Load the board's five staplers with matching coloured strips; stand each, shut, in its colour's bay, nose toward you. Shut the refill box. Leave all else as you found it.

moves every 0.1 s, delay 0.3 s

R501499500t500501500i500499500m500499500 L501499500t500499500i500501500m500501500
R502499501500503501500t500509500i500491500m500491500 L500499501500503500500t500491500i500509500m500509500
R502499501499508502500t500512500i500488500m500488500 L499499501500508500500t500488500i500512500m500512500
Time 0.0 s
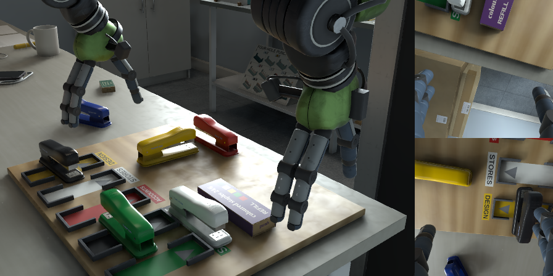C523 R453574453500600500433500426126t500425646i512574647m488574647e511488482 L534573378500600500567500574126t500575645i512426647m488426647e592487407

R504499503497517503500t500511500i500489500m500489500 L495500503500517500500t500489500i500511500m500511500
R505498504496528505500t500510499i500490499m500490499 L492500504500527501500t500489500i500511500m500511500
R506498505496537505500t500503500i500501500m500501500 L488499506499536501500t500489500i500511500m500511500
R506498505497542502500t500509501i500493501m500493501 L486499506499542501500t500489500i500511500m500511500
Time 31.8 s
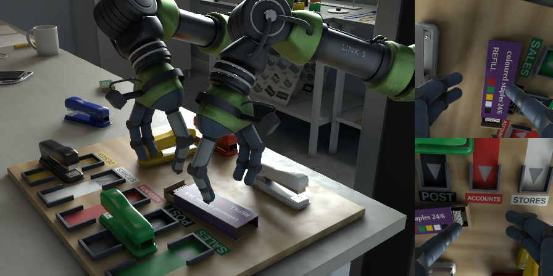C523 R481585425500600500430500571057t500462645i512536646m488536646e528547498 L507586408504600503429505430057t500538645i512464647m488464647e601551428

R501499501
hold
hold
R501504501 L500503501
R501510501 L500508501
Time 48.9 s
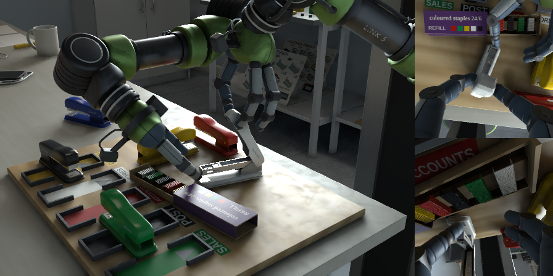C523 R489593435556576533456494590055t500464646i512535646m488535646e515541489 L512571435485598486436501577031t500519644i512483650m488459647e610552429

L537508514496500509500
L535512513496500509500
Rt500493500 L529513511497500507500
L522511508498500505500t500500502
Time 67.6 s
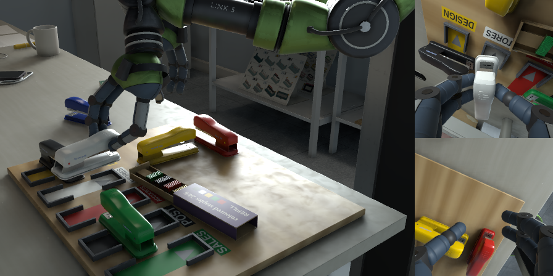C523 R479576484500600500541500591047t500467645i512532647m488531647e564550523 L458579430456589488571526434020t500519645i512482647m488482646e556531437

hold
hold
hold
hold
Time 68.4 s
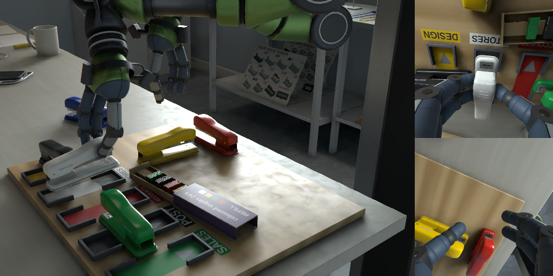C523 R479576484500600500541500591047t500467645i512532647m488531647e564550523 L454582430478597491558505419020t500519645i512482647m488482646e541517439

L503507497505500504500
L502507499
L500505499
L499503498
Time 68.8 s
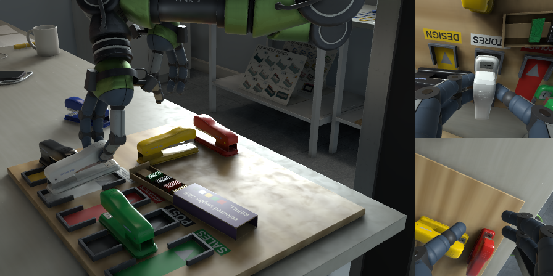C523 R479576484500600500541500591047t500467645i512532647m488531647e564550523 L455584430474596497559514420020t500519645i512482647m488482646e545521437

L497501497499500501500
L498500497498500502500t500480492m500518493
L501502499496500505500
L504504501495500507500
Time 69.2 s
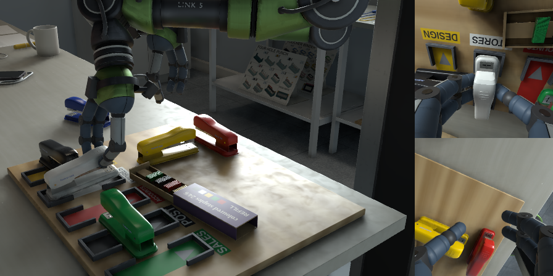C523 R479576484500600500541500591047t500467645i512532647m488531647e564550523 L455586429472596499558516420020t500519645i512482647m488482646e546522436

L506504501496500507500
L505502500497500504500
L502502501496500500500
L500502502494500496500
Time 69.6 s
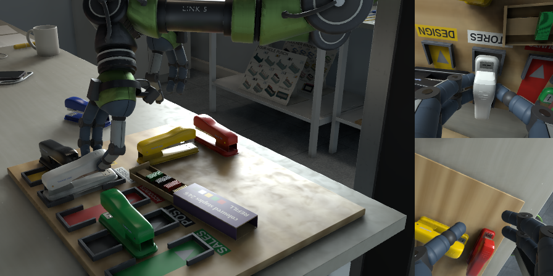C523 R479576484500600500541500591047t500467645i512532647m488531647e564550523 L454587429468594495557515420020t500519645i512482647m488482647e547524437

L498502504493500495500
L498502504493500496500
hold
L501500502498500499500
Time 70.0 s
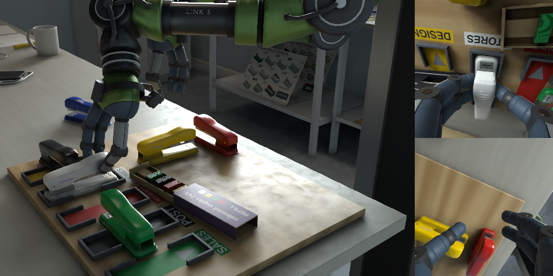C523 R479576484500600500541500591047t500467645i512532647m488531647e564550523 L454588429468594490557511419020t500519645i512482647m488482647e548525438

hold
hold
hold
L501500500t500490497i500510497m500509497
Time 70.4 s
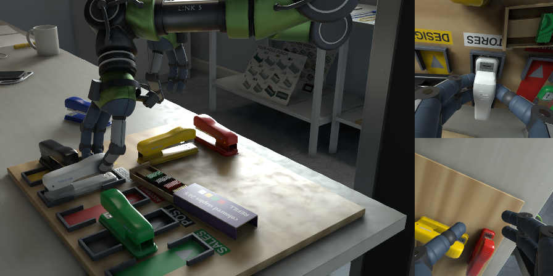C523 R479576484500600500541500591047t500467645i512532647m488531647e564550523 L454589430471595485558505419020t500519645i512482647m488483646e544520440

Lt500499500i500501500m500501500
Lt500501500i500499500m500498500
Lt500502500i500497500m500497500
Lt500503500i500496500m500496500
Lt500508500i500490500m500491500
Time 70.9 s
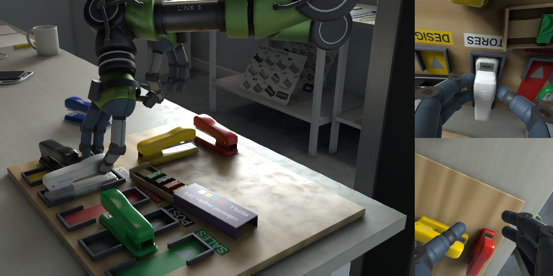C523 R479576484500600500541500591047t500467645i512532647m488531647e564550523 L454589430471595485558505419021t500520645i512482647m488482647e544520440

Lt500509500
Lt500505500
Li500498500
hold
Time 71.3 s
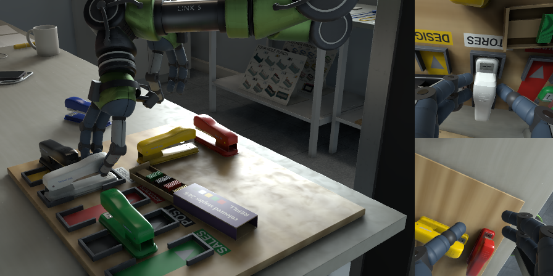C523 R479576484500600500541500591047t500467645i512532647m488531647e564550523 L454589430471595485558505419034t500526645i512475647m488476647e544520440

L502495500i500500499
L502488500
L502476497500503499500
L503463493501508498500
L506463485502519497500
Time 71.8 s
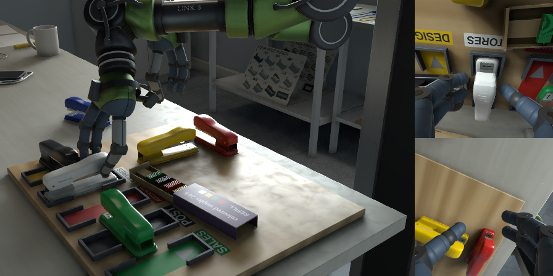C523 R479576484500600500541500591047t500467645i512532647m488531647e564550523 L454589430471595485558505419041t500530645i512471647m488472647e544520440

L510475477503531494500
L513488469503541492500
L514496465502546491500
L514499464501547491500
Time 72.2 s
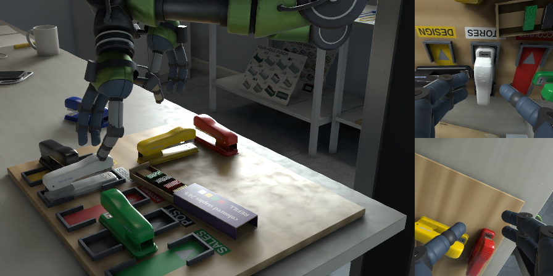C523 R479576484500600500541500591047t500467645i512532647m488531647e564550523 L454579428472595489551505414041t500530645i512471646m488472647e547523438

L514500465499548490500
L514500465498548490500
L514501465497549491500
L513500466496548492500
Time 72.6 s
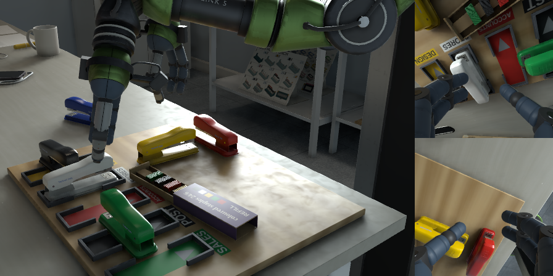C523 R479576484500600500541500591047t500467645i512532647m488531647e564550523 L458577418480598504505506400041t500530645i512471646m488472647e555531431

L513501467494546493500
L511500471494540494500
L509500478495531495500
L506500486497520497500
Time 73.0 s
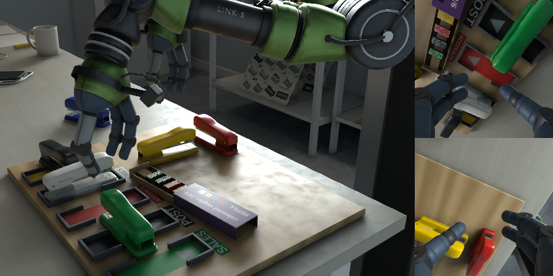C523 R479576484500600500541500591047t500467645i512532647m488531647e564550523 L463577407495599509452506412041t500530645i512471646m488472647e559534425

L504499493
L502499497499504500500
hold
hold
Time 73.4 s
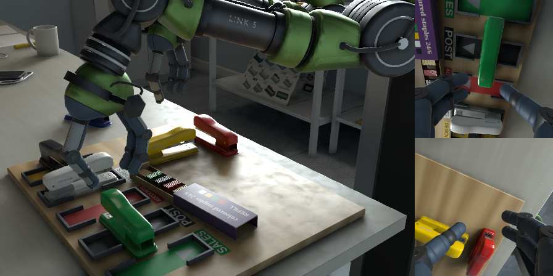C523 R479576484500600500541500591047t500467645i512532647m488531647e564550523 L466577399504600504423506437041t500530645i512471646m488472647e562536421

hold
L502504500
L502510500
L502519500
L502525499
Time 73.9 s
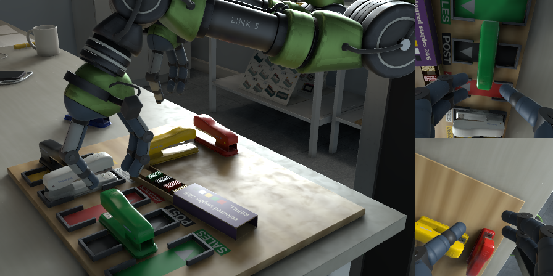C523 R479576484500600500541500591047t500467645i512532647m488531647e564550523 L466577398504600503420505440041t500530645i512471646m488472647e562536421

L502524499
L502520500
hold
hold
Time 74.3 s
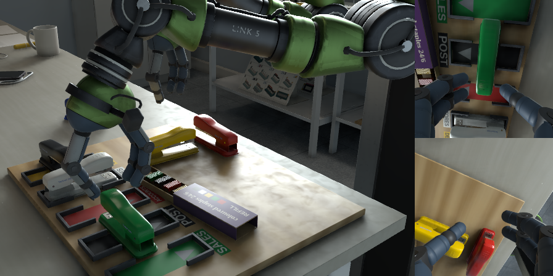C523 R479576484500600500541500591047t500467645i512532647m488531647e564550523 L466583398504600503420505440041t500530645i512471646m488472647e563536421

L501501500
hold
hold
hold
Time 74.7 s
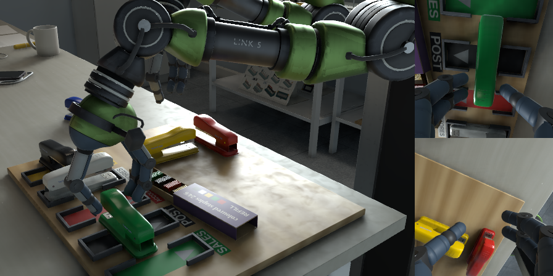C523 R479576484500600500541500591047t500467645i512532647m488531647e564550523 L467588398504600503420505440041t500530645i512471646m488472647e563537421

Rt500496500i500504500m500504500 Lt500495500i500504500m500506500
hold
Lt500495500i500504500
Rm500502500 Lt500495500i500504500m500506500
Lt500495500i500504500m500506500
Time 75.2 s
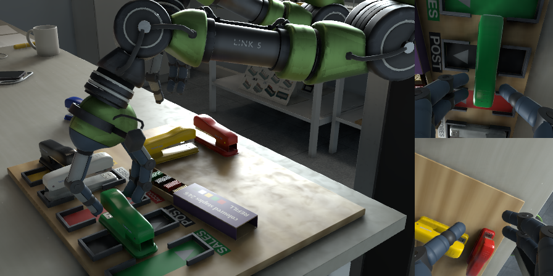C523 R479576484500600500541500591050t500466645i512533647m488533647e564550523 L467588398504600503420505440037t500528645i512473646m488474647e563537421

Lt500495500i500504500m500506500
Lt500495500i500504500m500506499
Lt500501500i500504500m500501499
Lt500501500i500504501
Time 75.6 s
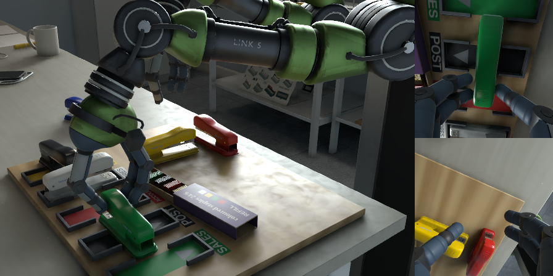C523 R479576484500600500541500591054t500464645i512535647m488535647e564550523 L467588398504600503420505440027t500522645i512477646m488480647e563537421

Li500504500
Lt500495498i500502499m500504499
Lt500486495i500507497m500510497
Lt500478491i500513494m500516494
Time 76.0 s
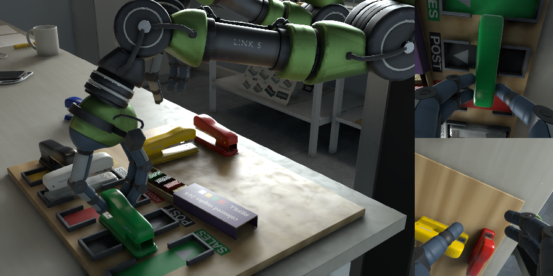C523 R479576484500600500541500591055t500464645i512535647m488535647e564550523 L467588398504600503420505440024t500522646i512481647m488481647e563537421

Lt500478491i500516494m500518494
Lm500518493
hold
L501496500
